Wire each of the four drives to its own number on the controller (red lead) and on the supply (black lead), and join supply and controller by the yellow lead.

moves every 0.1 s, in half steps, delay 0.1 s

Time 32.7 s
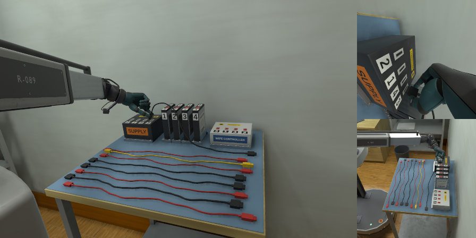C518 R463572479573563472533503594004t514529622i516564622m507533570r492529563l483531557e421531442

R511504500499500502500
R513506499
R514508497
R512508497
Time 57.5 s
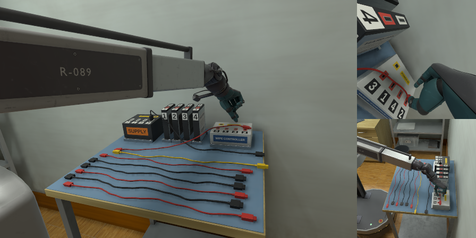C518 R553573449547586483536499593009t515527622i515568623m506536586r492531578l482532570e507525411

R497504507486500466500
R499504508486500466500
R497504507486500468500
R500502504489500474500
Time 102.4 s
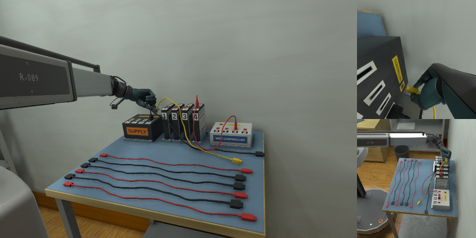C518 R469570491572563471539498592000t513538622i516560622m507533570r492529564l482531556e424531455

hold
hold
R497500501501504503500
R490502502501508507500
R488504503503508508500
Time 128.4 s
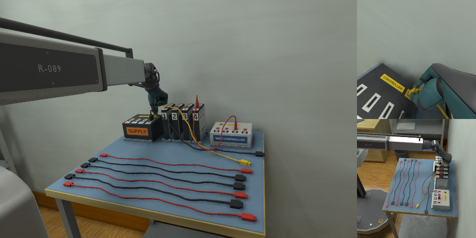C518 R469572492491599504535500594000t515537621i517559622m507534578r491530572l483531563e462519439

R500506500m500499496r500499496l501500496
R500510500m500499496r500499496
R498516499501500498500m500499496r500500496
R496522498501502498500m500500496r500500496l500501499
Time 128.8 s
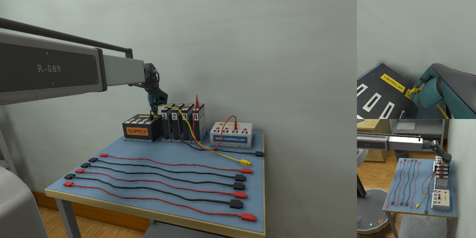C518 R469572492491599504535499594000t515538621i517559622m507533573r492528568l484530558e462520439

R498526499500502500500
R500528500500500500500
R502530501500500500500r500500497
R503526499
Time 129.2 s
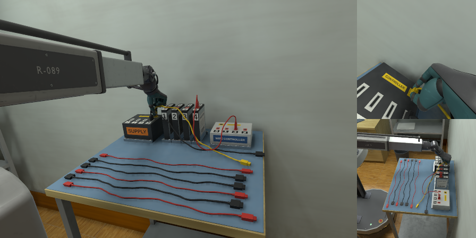C518 R468574492492599506536497593000t515538621i517559622m507533570r492529566l483531557e460522438

hold
hold
hold
R504516500t506534480i507464482m500500501
R504508500495498502500t504521489i504477491m500500505r500500503l500500502
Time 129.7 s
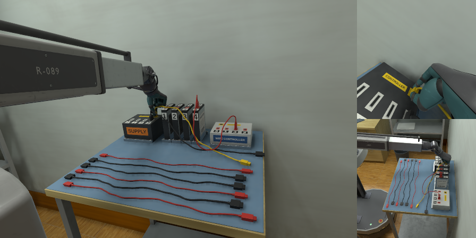C518 R468574492492599506536497593000t515538621i517559622m507533570r492529565l483531557e460522438

Rt501501498i500497499m500502513r500502510l500500507
R504508500t500491501i499507501m500503512r500502509l500500509
R503502499t500491501i499508501m499505512
R502494501498498499500t500491502i499508501m499505512r499501505l499501507
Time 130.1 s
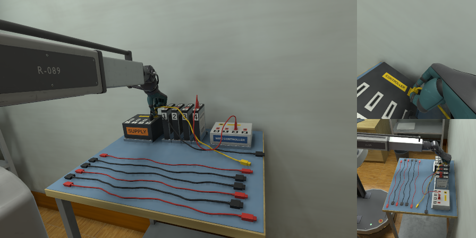C518 R468574492491599504535499594000t515534621i516562622m507534578r492530574l483531564e461521438

R499484502493498486500t500496501i500503501m499503511r499501503l499500503
R497478503488500471500t500499500m500503509r500501503l500501502
R495478502488500467500t500501500i500499500m500503506l500501502
R497480503489500469500m500502502l500501503
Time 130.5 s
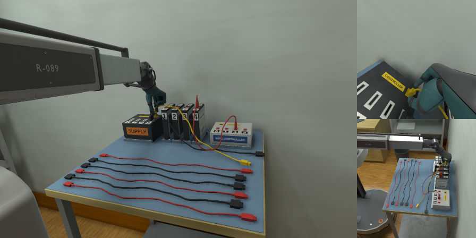C518 R468571492502600500535500594010t515527622i515568623m506537589r491531577l482532568e456518440

R499486502493500480500m500499497
R500494500497500492500m500498496
Rm500498496
R502500501
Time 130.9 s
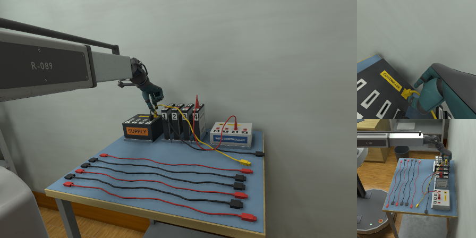C518 R468568492517598494535499594009t515528622i515567623m506538589r492532579l482532570e450516443

Rm500499499
hold
hold
R484470506499500497500t500501500i500499500
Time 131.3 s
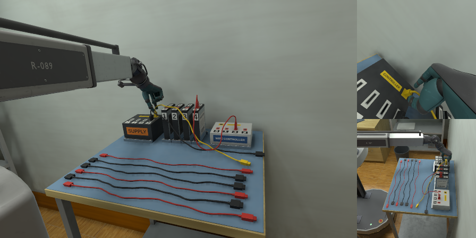C518 R468568492517598494535500594008t515528622i515567623m506536587r492532579l482532570e450516443

R468438508499502497500
R463430480497504497500i500499500
R468436447496504494500
R476450418496502494500
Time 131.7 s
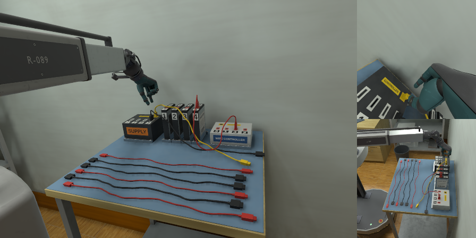C518 R461556489519598493536500593007t515529622i515566623m506536587r492532579l482532570e441504439

R483466402496502494500
R488472395496504494500
R487474392493504495500
R488474395493504495500
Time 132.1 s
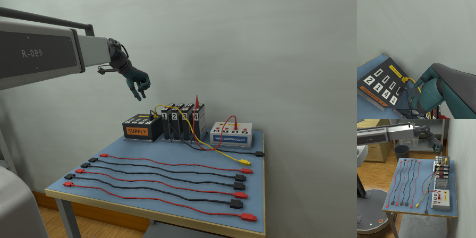C518 R457548468524597490538500592006t515529622i515566623m506536587r492532579l482532570e436498418

R492474397494504493500
R509482397493504491500
R531492402491506490500
R560506421490508487500
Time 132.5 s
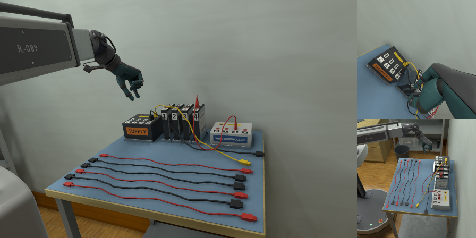C518 R456543447529595486541501591006t515529622i515566623m506536587r492532579l482532570e433495402

R583520438489510485500
R594530453489510485500
R598532459489508485500
R599532462489508485500
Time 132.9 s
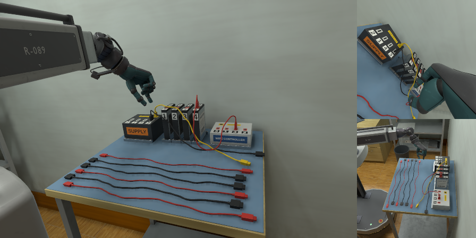C518 R475547431538589477547502588006t515529622i515566623m506536587r492532579l482532570e444501391

R601534463489508485500
R601534463490508483500
R598534464490510483500
R598538464490510483500
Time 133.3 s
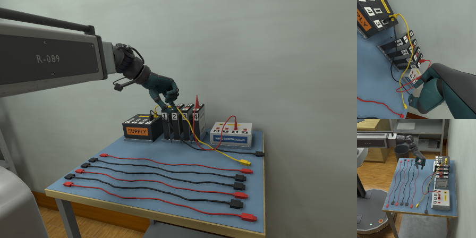C518 R497554422547583468553503585006t515529622i515566623m506536587r492532579l482532570e457509389

R597544466489508485500
R596552469489508485500
R592560474490508483500
R585570480492508483500
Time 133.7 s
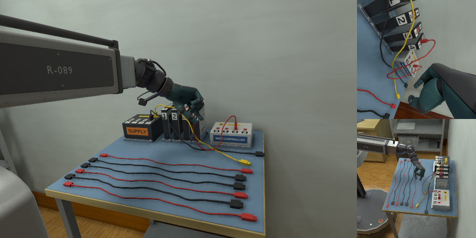C518 R515562415552575460559503581006t515529622i515566623m506536587r492532579l482532570e466517388

R580578482491508485500
R574582486491508485500
R569582490491506485500
R555568493494504489500
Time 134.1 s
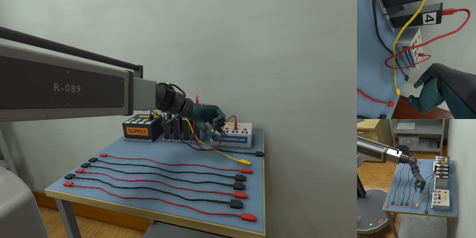C518 R533578410558566451564501577006t515529622i515566623m506536587r492532579l482532570e478534391

R540550493495504491500
R521526496
hold
R502502501
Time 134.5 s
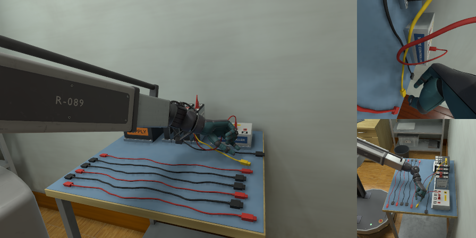C518 R542588409560560447566500575006t515529622i515566623m506536587r492532579l482532570e484546393

hold
hold
hold
R512514492t500499500i500501500
R522530483500498500500
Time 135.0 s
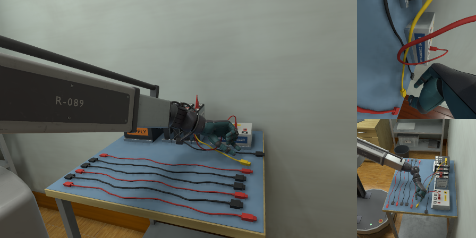C518 R542589409560560447566500575006t515529622i515566623m506536587r492532579l482532570e484546393

R523536482
R516534487500498500500t500499500i500501500
R509528493
R504522500
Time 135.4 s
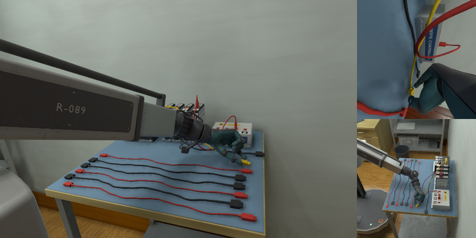C518 R546596405561560448565500576008t515528622i515567623m506536587r492532579l482532570e487552389

R501512503
hold
hold
R502502501501500503500t502503500i500497500
Rt502506500i501494499
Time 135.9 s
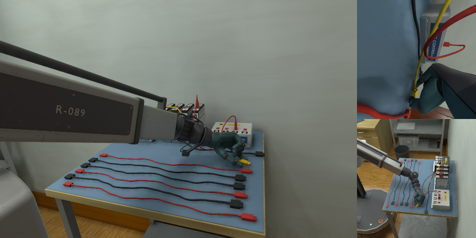C518 R546598405561560448565500576009t513528622i515567623m506536587r492532579l482532570e488554389

R502502501500500500500
R500502500499500497500t502506500
Rt502506500i500500501
R502502501501500503500
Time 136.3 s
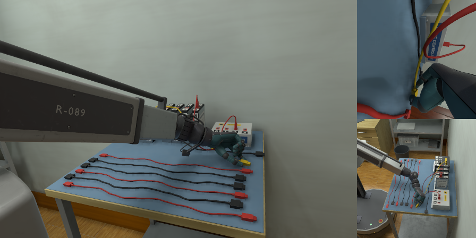C518 R546598405561559448565500576002t513532622i516563622m506536587r492532579l482532570e488555389

Rt502505499
Rt502506500i500498500
Rt502506499i501496499
Rt502502499i500499500
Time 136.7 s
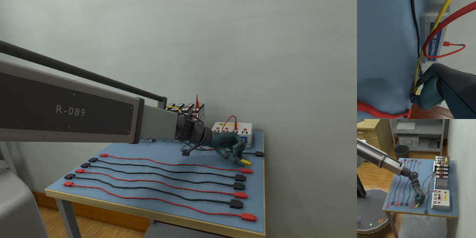C518 R546598405561560448565500576000t513536623i516563622m506536587r492532579l482532570e488554389

Rt503506497i501494499m500499498r500499498l500500499
Rt503511495i502489497m500498496r500499496l501499496
Rt503513495i502487497m500498496
R500500500500500500500t503511496i502487497m500498496r500499496l502499496
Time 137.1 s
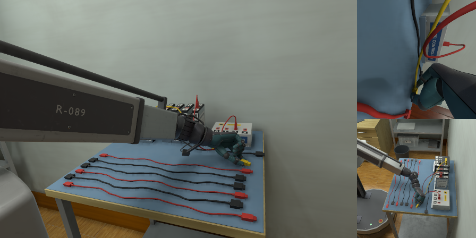C518 R547598405561560448565500576000t514538621i516562622m506535585r492531576l482532568e488554389

Rm501498496r500499496l502500496
Rt502508497i501491498m501498496r500499496l501500496
Rt501505498i500496499m501499496r500499496l501499496
Ri500497499m500499496r500499496l500500497
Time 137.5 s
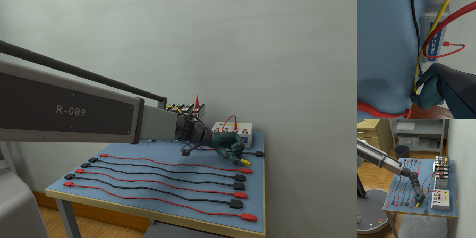C518 R546598405561560448565500576000t514537622i516560622m507533581r492530572l484531563e488554389

Rm500499496r500499496
Rm500500497
Rm500500497r500500498l500500501
R501498503
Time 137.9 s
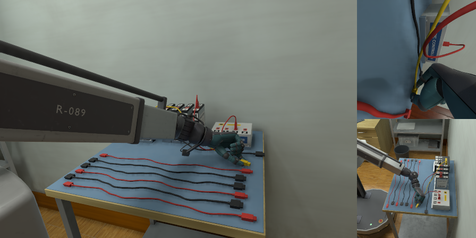C518 R546598405561560448565500576000t514537622i516561622m507533577r492529569l483531560e488554389

R498488499
R490466493
R477448483502498501500
R453444467505494504500
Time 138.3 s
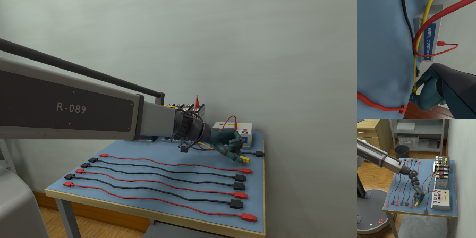C518 R545593404561561449565500576000t514537622i516561622m507533575r492529569l483531560e487551388

R435444455506492507500
R425446451507490509500t502507498i501495499
R427444462510488513500t502508498i501494499m500500499r500500498
R450430500511486515500t502509497i501492498m500500498r500500497l501500499
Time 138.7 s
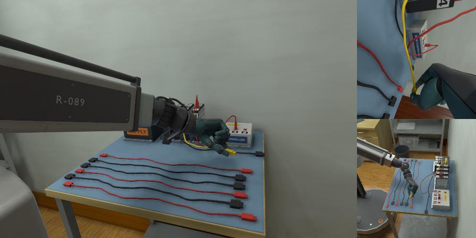C518 R528579394560568458558499581000t514537622i516561622m507533575r492529568l483531560e473534370

R477418534511486520500t502510497i501491498m500500497r500500496l501500498
R493406547512488523500t502511496i502489497m500500496
R499398543514488523500t502512495i502488497r499500496l500500498
R499396532514488523500
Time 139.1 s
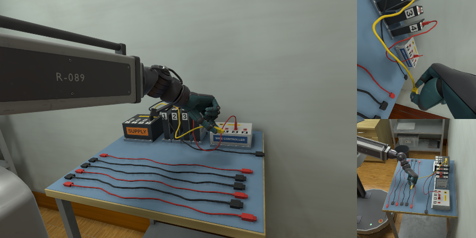C518 R524561402553579469551500586000t514538622i516561622m507533572r492529566l483531558e473519370

R494400524512488523500
R488408517511488524500t503511496
R488420523511490524500
R500440546512492523500
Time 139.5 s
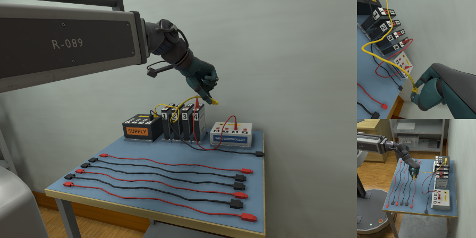C518 R521538408538591482542500591000t513538621i516561622m507533571r492529564l483531557e480493369

R515464572511492520500
R529484591507494518500
R536494600506496516500
R537502603505496513500
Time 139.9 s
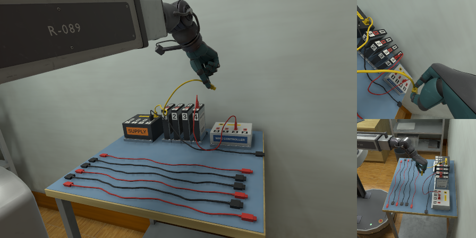C518 R525533424527596489538500593000t513538621i516561622m507533570r492529564l483531557e488487379

R537504603505496513500
R537502603507496514500
R537504601509496515500
R538516599507496518500
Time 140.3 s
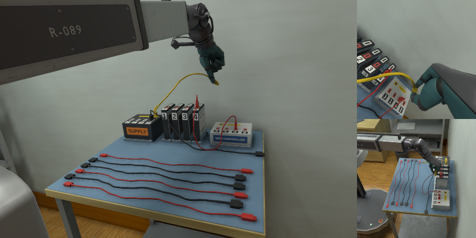C518 R532533446517598493535500594000t513538621i516561622m507533570r492529564l483531557e502486399

R534536588508496521500
R528566562510496528500
R520592535510496533500
R513606514510496533500
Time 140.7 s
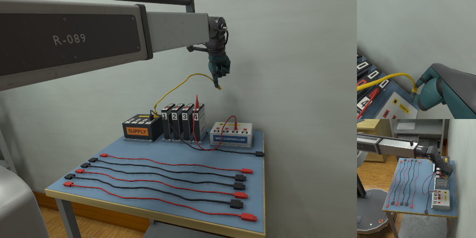C518 R538544463498600499531501595000t513538621i516561622m507533570r492529564l483531557e517492415

R510610502508498532500
R505606498506498531500
R506594496506496527500
R505570498507498520500
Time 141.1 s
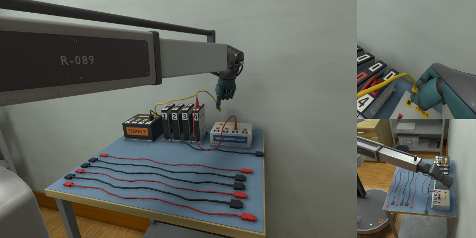C518 R539569464473596505528503596000t513538621i516561622m507533570r492529564l483531557e532518415

R503546497503500514500t504511496i501490497m500500499
R500520500501498507500t504509497i501491498
R500506500t503505499i500495499
R500500500t502504499i500496499m500500502r500501500l501500503
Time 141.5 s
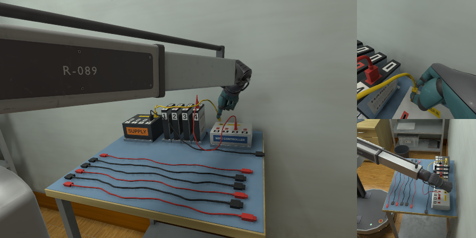C518 R539575464466594507527503596000t514537622i516561622m507533570r492529564l483531557e535524415

Rm500500504r500501501l501500504
Rt502506498r500501502
Rm500500503l501500503
hold
hold
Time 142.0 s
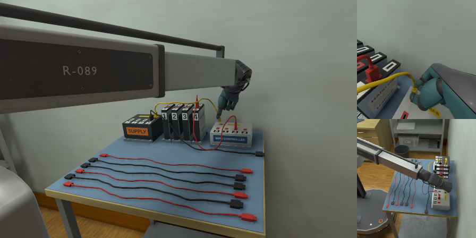C518 R539575464466594506527503596000t515536622i516561622m507533574r492530567l483531560e535524415

hold
hold
hold
R507504499495504502500
R512506497489508504500
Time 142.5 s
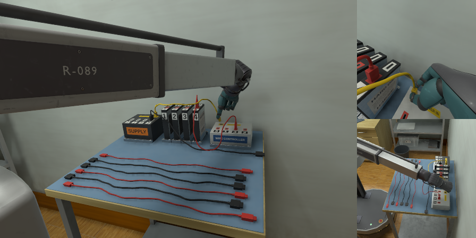C518 R539575464466594506527504596000t515536622i516561622m507533575r492530568l483531560e536524415

R515506496489508504500
R513506495490506502500
R505506498493504501500
R499506502t500506498m500500501l500500502
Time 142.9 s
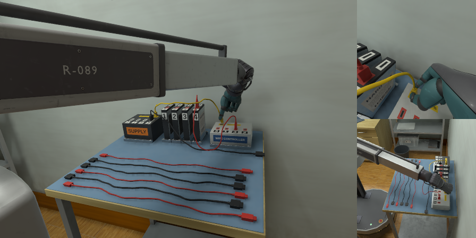C518 R542576463464593501532511594000t515536622i516561622m507533575r492530568l483531560e538524416

R493506506
R491506507
R486508507
R486508507
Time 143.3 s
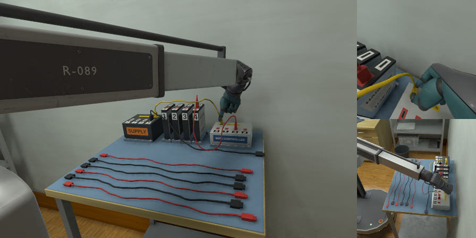C518 R540578464464593500532512594000t513537622i516561622m507533575r492530568l482531561e536525418

R497504501503500499500
R509502493505500498500
R515500489505500489500
R515498491502500481500
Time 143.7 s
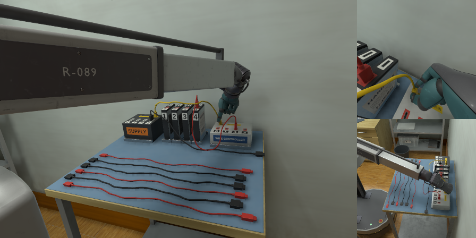C518 R540578464465594502532510594000t513537622i516561622m507533575r492530568l482531561e536526417

R506500496498500480500
R499500502494500482500
R497500501496500489500t502508498i501495499
R500500500498500495500
